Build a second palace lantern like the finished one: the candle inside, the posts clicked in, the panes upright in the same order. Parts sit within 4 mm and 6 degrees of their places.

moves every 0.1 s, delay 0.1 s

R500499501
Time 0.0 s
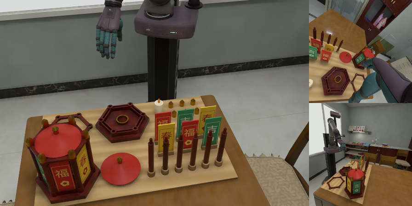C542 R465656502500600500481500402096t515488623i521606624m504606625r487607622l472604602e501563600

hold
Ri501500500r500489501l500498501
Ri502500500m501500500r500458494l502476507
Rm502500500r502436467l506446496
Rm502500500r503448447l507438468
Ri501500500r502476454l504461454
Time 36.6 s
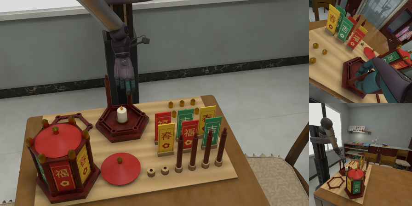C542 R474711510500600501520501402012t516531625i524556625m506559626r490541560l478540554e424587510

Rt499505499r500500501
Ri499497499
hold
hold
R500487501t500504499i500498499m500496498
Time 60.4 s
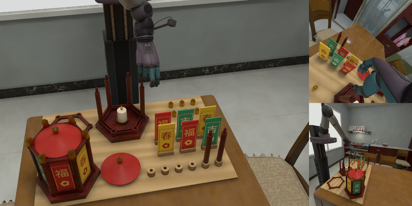C542 R500679482500600500519500402041t515519624i524575626m506575625r490542564l479539559e433560516

R550510452r500499501e544521479
R549510451e545522481
R549511451r500499501e545524483
R549510451e545527485
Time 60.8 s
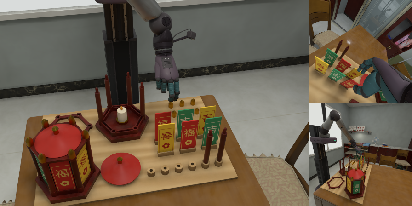C542 R516682466500600500519500402041t515519624i524575626m506575625r490541565l479539559e447565509

R550510452e544530487
R549510452e544533489
R548510452e544536491
R546510453e542540493
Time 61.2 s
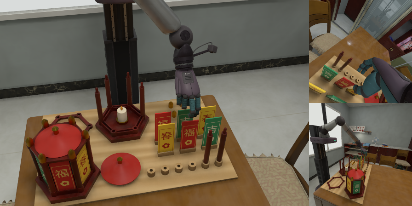C542 R532686451500600500519500402041t515519624i524575626m506575625r490540566l479539559e461574505

R540509460
R531507469
R519504481
hold
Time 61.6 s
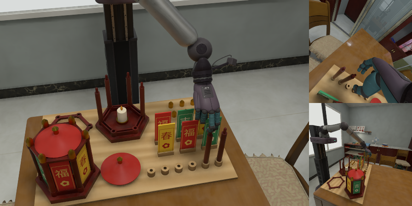C542 R545689438500600500519500402041t515519624i524575626m506575625r490540566l479539559e473585503

hold
R500499500500500500500
R499499501
hold
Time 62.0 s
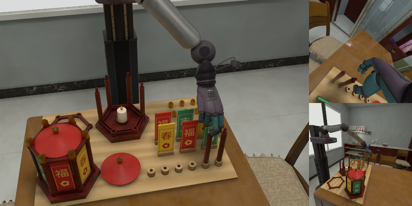C542 R546689437500600500519500402041t515519624i524575626m506575625r490540566l479539559e476588503

hold
R499507501t500505500i500494500m500495500
R498517500
R499531500t500505500i500494500m500495500
R498541500t500504500i500494500m500495500
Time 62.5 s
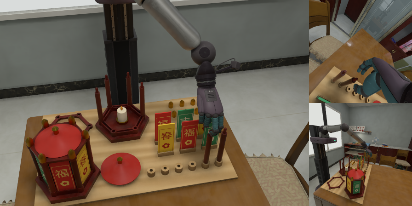C542 R547691437500600500519500402034t515522624i524570626m506571625r490540566l479539559e476589503

R498547500t500504500i500494500m500495500
R498548501t500504500i500494500m500495500
R498542501499500499500t500504500i500494500m500495500
R499533501t500504500i500494500m500495500
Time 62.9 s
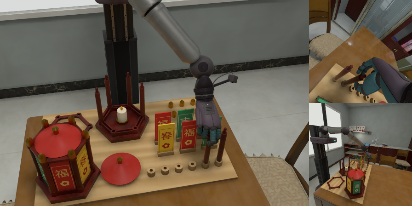C542 R546705436500600501519501402023t515526624i524564626m506565625r490540566l479539559e480600503

R498521501t500505500i500494500m500495500
Rt500505500i500494500m500495500
Rt499505500i500494500m500495500
R499499501t500503499i499498499m500499499
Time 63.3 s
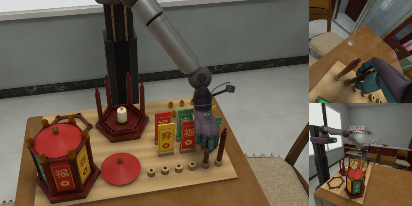C542 R546714436500600500519500402013t516530625i524557626m506560626r490540566l479539559e482606504

R499489501t500508497i499497498m500497498r500500498l500500499
R497478501t501512496i498496497m500496497r500500497l501500497
R487465499i499495498m500495498
R473461499t501511497i499494498m500494498r500500497l501501497
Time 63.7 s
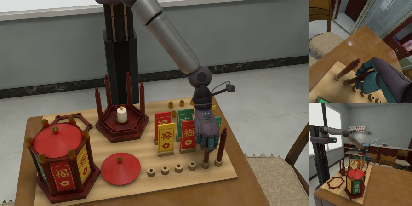C542 R546712436500600500519500402011t515532624i524556625m506560625r490540564l479539558e481605504

R455468498r500500497l501501497
R441480497e455473495
R433490496r500500497l500500498e450481497
R429495497
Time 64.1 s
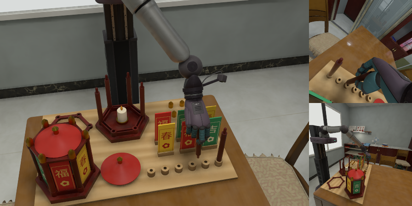C542 R535702435500600499519499402011t515532624i524556625m507559625r491540561l480540555e471593502

R428497500m499494497r499500497l500500498
R428497504
R429497510e449486507
R431496516r500501499l500501499e446485511
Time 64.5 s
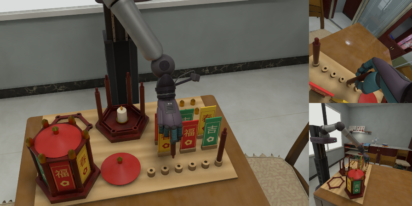C542 R513701434500600499519499402010t515532624i524555625m506559625r490540558l479540552e455588502

R433497524e443488514
R436496531e442489518
R441497538r500501499l500501499e440491522
R444497544e440493526
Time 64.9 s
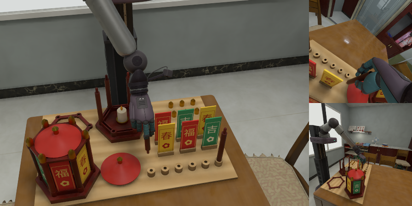C542 R492700440500600499519499402010t515532624i524555625m506559625r490541557l478541552e437583506

R448497548e440496530
R450497551t501512497r500502499e443497533
R452497552e446497536
R455498551e450497538
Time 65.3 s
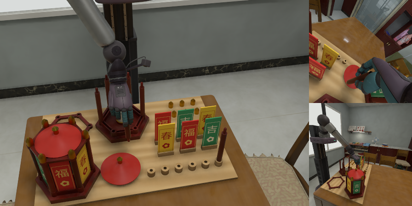C542 R474699454500600499519499402010t515532624i524555625m506559625r490542556l478542551e417582515

R464503542e460503532
R475508531e470509524
R486509518
hold
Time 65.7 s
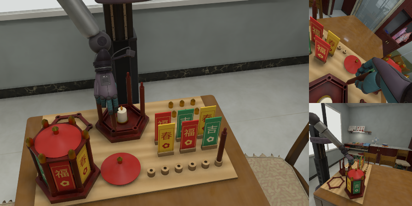C542 R462700468501600499519499402010t515532624i524555625m506559625r490543556l478542551e403582526

hold
hold
hold
hold
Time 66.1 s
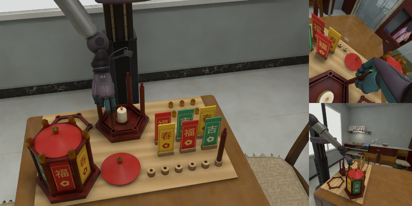C542 R460701470501600500519500402010t515532624i524555625m506559625r490543556l478542551e401584527

hold
R500501500
R500502500
R500504500
R500506500
R500508500
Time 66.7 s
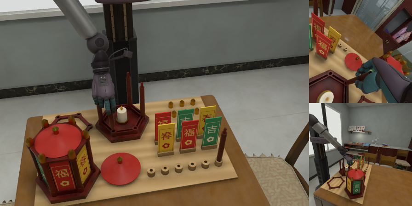C542 R460702470501600500519500402010t515532624i524555625m506559625r490543556l478542551e401585527

R501510501
R503510502
R505509503
R504506503
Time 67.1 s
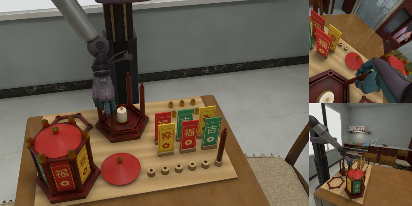C542 R460705469501600500519500402010t515532624i524555625m506559625r490543556l478542551e401588527

hold
hold
hold
hold
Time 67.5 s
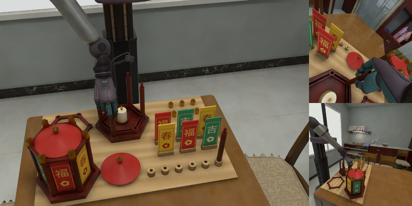C542 R461707470500600500519500402010t515532624i524555625m506559625r490543556l478542551e401590526

hold
hold
R501499501
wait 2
R501505501t501509497m500495498
R500512501t501508498i498496499m500496499
R500518501t501507498i498497499m500497499r499500501
R500520501t501506498l500500501
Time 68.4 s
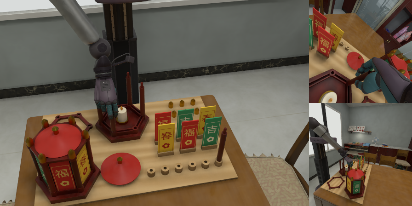C542 R461708470501600500519500402010t516532624i524555625m506559625r490543556l478542551e401591526

R500521502i499497499r500499502l501500502e498523500
R500521502t500505499i500498500l501499502e498523499
R499518502t499505499r500499502e500519500
R499516503m500498499l500499501e499514499
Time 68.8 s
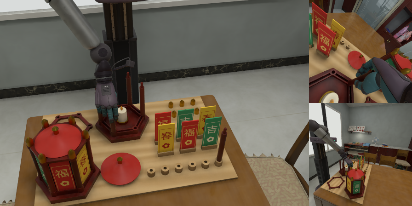C542 R461712469501600499519499402010t517531624i523554625m506559625r490542558l479541552e401596526

R499509503i500499499l500500501
R499502503t498505499r500500501l500500501
R499496503e498494502
R499490503e499492502
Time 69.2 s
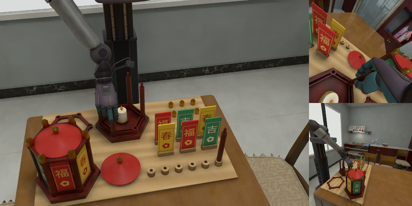C542 R461712470501600500519499402011t517531624i524554625m506559625r490542559l478540554e401595525

R500490502l501500501e499494502
R500491502r500499501e498493502
Rt499504499m500496499e498497502
hold
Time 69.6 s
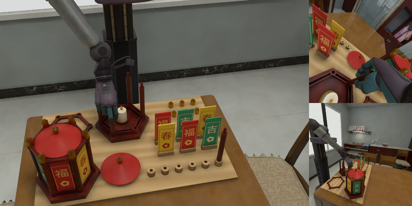C542 R461710470501600500519500402011t516532624i524554625m506561626r490542560l479540554e401593526

hold
hold
R500486501t500502500m500497499
R500472501t500501500i500499500m500499500
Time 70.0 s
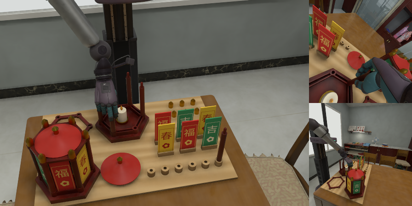C542 R461709470501600500519500402010t516532624i524554625m506561626r490541560l479540555e400593526

R500453501t500499500i500501500m500501500e506451504
R501440501t500497500i500504500m500503500e512437506
R505432499t500495500i500506500m500505500e518429508
R513433497t499485500i500520500m500513499r500500502l500500502e527429506
